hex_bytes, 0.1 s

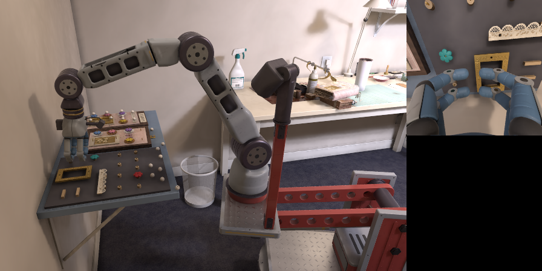R -408 507 863, -8 100 0, 18 1 -98, 16, tips 18 -16 131, 18 16 131, -18 16 131, -18 -16 130. Base. Camera 1382, 0 44 90, 100 0 0

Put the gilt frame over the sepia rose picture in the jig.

7C58EE8097F984D7C7DE2800800800800800800800800800800800800800800800
